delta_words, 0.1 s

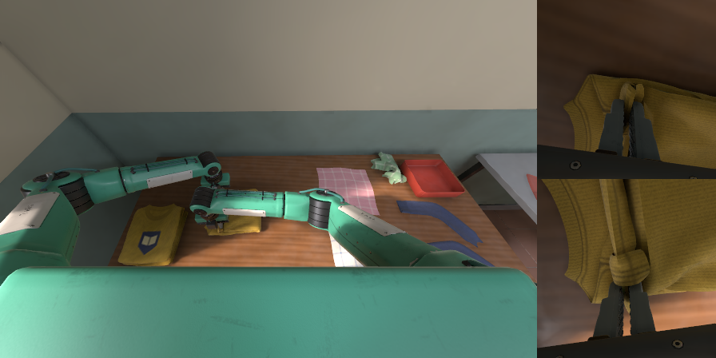R -203 713 275, 0 100 0, 100 0 9, 7. L -215 713 428, 1 100 0, 100 -1 9, 7. Base. Head 0 54. Camera 1536, 0 81 58, 100 0 0

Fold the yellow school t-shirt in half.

R away 1 tipaway 0 close 2 L right 1 up 1 close 2 B500500500
